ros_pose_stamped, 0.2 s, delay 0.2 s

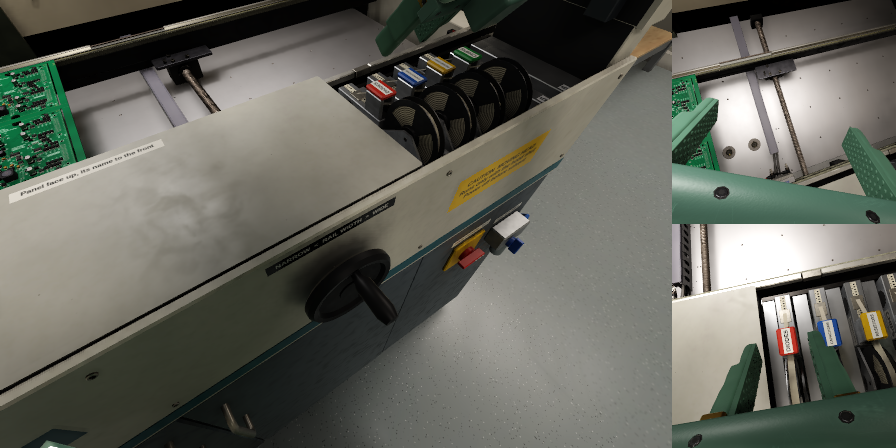R 577 8 1040, 43 45 -78, 73 -69 0, 42. L 590 341 1184, 56 17 -81, 29 -96 0, 110. Camera 217 14 1194, 58 11 -81, 19 -98 0
right_pose: {position: {x: 0.5773, y: 0.0083, z: 1.0403}, orientation: {x: -0.867, y: -0.374, z: -0.303, w: 0.129}}
right_gripper: {position: 0.0419}
left_pose: {position: {x: 0.5896, y: 0.3412, z: 1.1836}, orientation: {x: -0.941, y: -0.137, z: -0.307, w: 0.047}}
left_gripper: {position: 0.1100}

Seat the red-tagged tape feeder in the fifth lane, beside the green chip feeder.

right_pose: {position: {x: 0.5850, y: 0.0252, z: 1.0419}, orientation: {x: -0.871, y: -0.363, z: -0.308, w: 0.123}}
left_pose: {position: {x: 0.5894, y: 0.3407, z: 1.1839}, orientation: {x: -0.941, y: -0.137, z: -0.307, w: 0.047}}
